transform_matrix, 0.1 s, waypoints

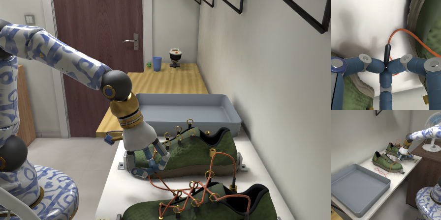R 512 -20 1138, 35 6 -93, 58 77 26, 3, tips 0 -11 131, 9 6 131, -7 4 131. Base. Camera 642 -643 1567, -15 92 -37, 99 17 1
matrix: -0.735 0.580 0.351 0.512 0.635 0.770 0.057 -0.020 -0.237 0.265 -0.935 1.138; gripper: 0.003; thumb: 0.000 -0.011 0.131; index: 0.009 0.006 0.131; middle: -0.007 0.004 0.131
base: 0.000 0.000 0.000

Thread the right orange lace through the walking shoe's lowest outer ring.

matrix: -0.617 0.682 0.393 0.503 0.750 0.661 0.029 -0.010 -0.240 0.313 -0.919 1.149; gripper: 0.001; thumb: 0.000 -0.010 0.131; index: 0.008 0.004 0.130; middle: -0.006 0.003 0.131
base: 0.001 0.000 0.000
